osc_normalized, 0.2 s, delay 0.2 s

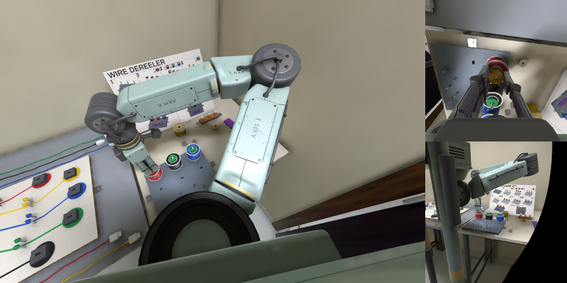R 498 171 875, 0 -1 -100, 88 47 0, 27. Base. Head -10 54. Camera 228 -12 1338, 58 -10 -81, -17 -99 0

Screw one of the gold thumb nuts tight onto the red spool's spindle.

[0.000, 0.000, 0.000, 0.000, -0.001, 0.662, 0.36, 0.000, 0.000, 0.000, 0.000, 0.000]
